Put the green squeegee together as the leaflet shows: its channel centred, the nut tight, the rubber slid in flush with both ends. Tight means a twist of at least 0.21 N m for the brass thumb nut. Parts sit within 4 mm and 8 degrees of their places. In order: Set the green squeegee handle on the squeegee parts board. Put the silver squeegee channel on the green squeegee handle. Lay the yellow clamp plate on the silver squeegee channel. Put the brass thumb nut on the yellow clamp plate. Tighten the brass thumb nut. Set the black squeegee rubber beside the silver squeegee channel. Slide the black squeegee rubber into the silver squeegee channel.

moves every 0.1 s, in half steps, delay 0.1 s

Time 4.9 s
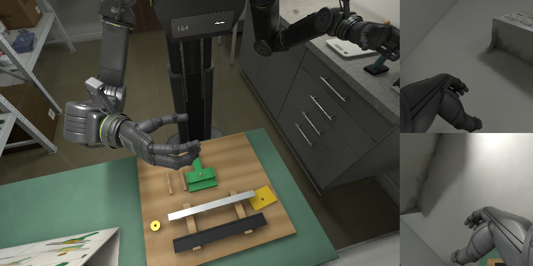C552 R493567306595506532532491406054t513506605i518572606m503573605r490573602l476576591e425607375 L605564363467506406407515533054t513495605i518428606m503427605r490427602l477424591e572612465

R500540523464478521500t501513498i500494499m500497499r500495500l500493500 L454538460527518466500t500487499i500505500m500502500r500505500l500507500
R500540523464478521500t500501500i500497500m500498500r500498500l500498500 L454538460527518466500t500500499m500502500r500502500l500500499
R500540523464478521500t500504500i500496500m500495500r500496500l500496500e479488491 L454538460527518466500t500497500i500503500m500504500r500503500l500503500
R501542525464478521500t500510499i500494500m500497500l500497500e468482493 L453538458528518468500t501486497i500510498m500506499
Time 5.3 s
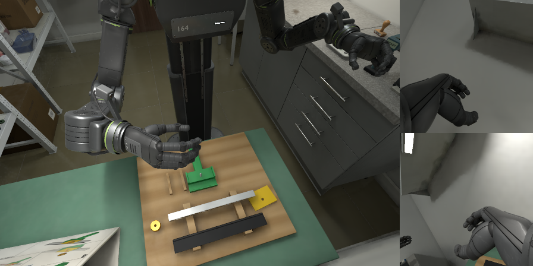C552 R493575310588525540545476414036t513516604i518564605m503566605r490565602l477567592e424607375 L597571355461528412415526546036t513483604i518436606m503434605r490435602l477434592e579609465

R501542525465480523500t502530491i500484496m500492498e467482491 L453538458528518468500t500499501i500502500m500502500l500503500
R501540525465480523500t500504500i500497500m500498500e463478491 L453538458528518468500t500492499i500505499m500503499
R501540525464480521500t499490502i500505501m500500501e467478491 L453538458527518466500t499506501i500496500m500499500
R501540525464478521500e469478490 L453538458527518466500i500497500
